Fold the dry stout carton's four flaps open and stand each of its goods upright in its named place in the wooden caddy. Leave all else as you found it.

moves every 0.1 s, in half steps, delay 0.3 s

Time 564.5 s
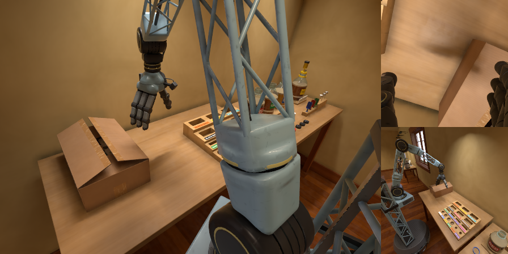C533 R464599431499600500447500415152t500408676i530590678m500590678r470590678e503469341

hold
B500500502
B500500506
B500500513
B500500519
B500500526
R498500500 B500500532
B500500538
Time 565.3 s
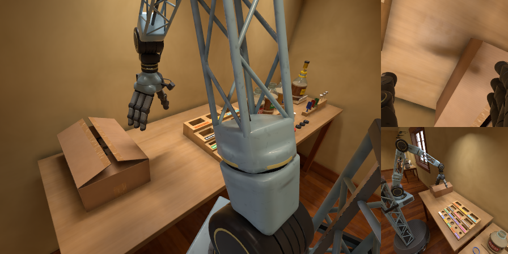C533 R461599429499600500449500414152t500408676i530590678m500590678r470590678e502469340

R498500498 B500500543
B500500549
B500500554
B500500559
B500500563
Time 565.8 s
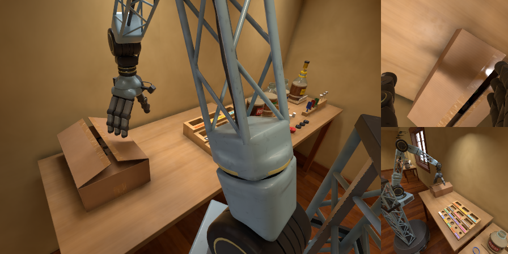C533 R440599415499600500463500407152t500408676i530590678m500590678r470590678e495469333

B500500567
R498500498 B500500570
B500500573
B500500576
B500500579
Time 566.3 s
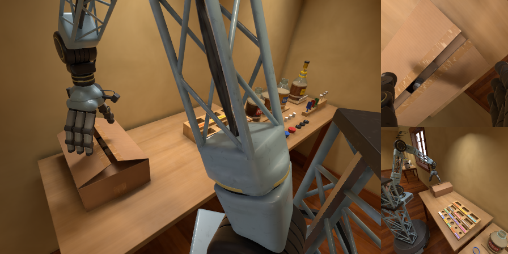C533 R414599387499600500486500401152t500408676i530590678m500590678r470590678e487469320

B500500581
B500500581
B500500582
B500500582
B500500582
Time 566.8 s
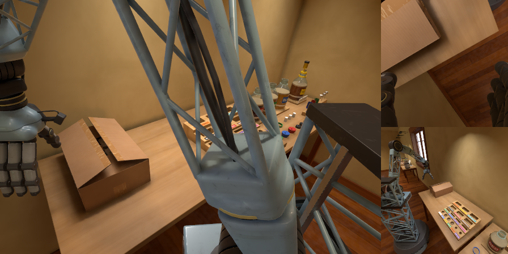C533 R392599345499600500515500401152t500408676i530590678m500590678r470590678e481469302

B500500581
B500500579
B500500577
B500500575
B500500573
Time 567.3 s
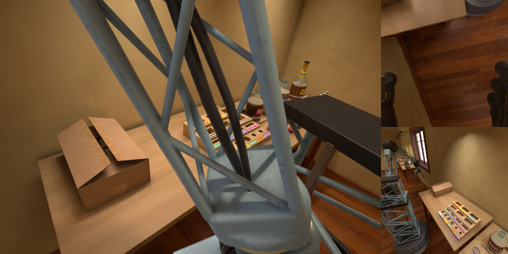C533 R383599298499600500544500410152t500408676i530590678m500590678r470590678e481469283

B500500569
B500500565
R500498502 B500500561
B500500557
B500500552
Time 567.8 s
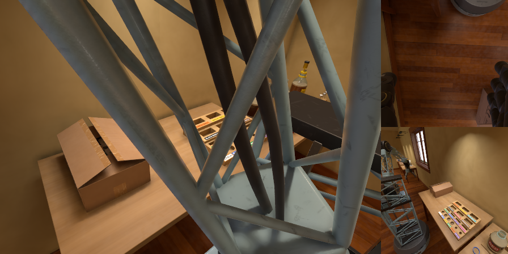C533 R386599260499600500564500423152t500408676i530590678m500590678r470590678e484469270

B500500546
B500500540
R500500502 B500500535
B500500529
B500500523
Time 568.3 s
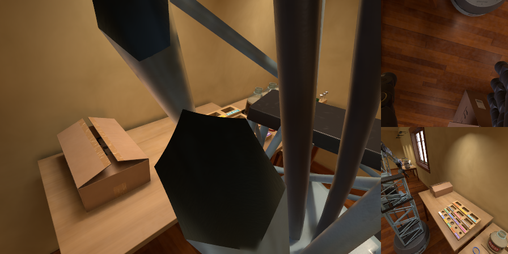C533 R396599230499600500578500437152t500408676i530590678m500590678r470590678e490469259

B500500516
R500500502 B500500510
hold
B499500497
B498500489
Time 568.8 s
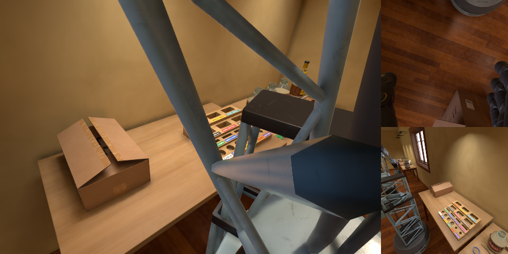C533 R402599217499600500583500444152t500408676i530590678m500590678r470590678e493469254

R500500502 B496500482
B495500475
R500500502 B493500469
B492500462
R500500502 B490500456
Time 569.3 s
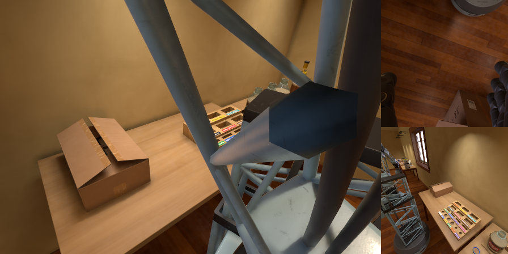C533 R400599223499600500581500442152t500408676i530590678m500590678r470590678e493469255

B489501451
B488501445
R500498502 B487501441
B486501436
B485501432
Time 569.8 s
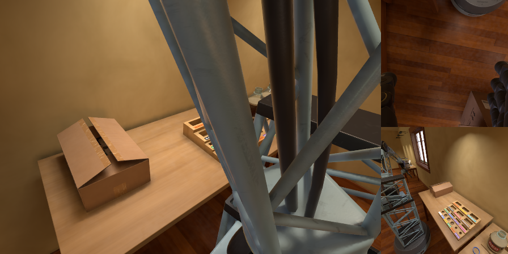C533 R394599251499600500571500430152t500408676i530590678m500590678r470590678e491469267

B484501428
R500500500 B483501426
B483501423
B483501421
B483502419
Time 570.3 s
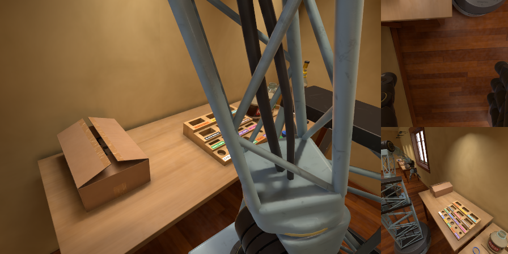C533 R394599300499600500549500413152t500408676i530590678m500590678r470590678e492469290

R500500500 B482502418
B482502419
B482502421
B482502422
B483502423
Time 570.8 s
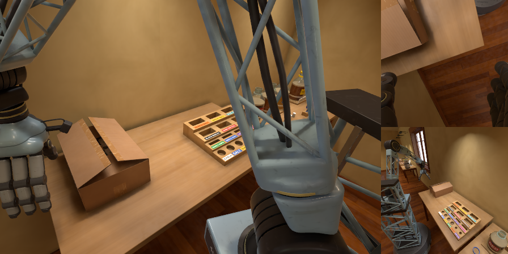C533 R409599351499600500521500402152t500408676i530590678m500590678r470590678e500469313

B484502425
B484501428
B485501432
B486501434
B487501438
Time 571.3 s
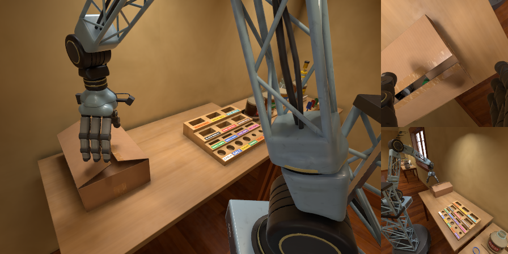C533 R437599393499600500493500400152t500408676i530590678m500590678r470590678e514469331

B487501443
B489501449
B490501455
B492501461
R498500498 B493501467
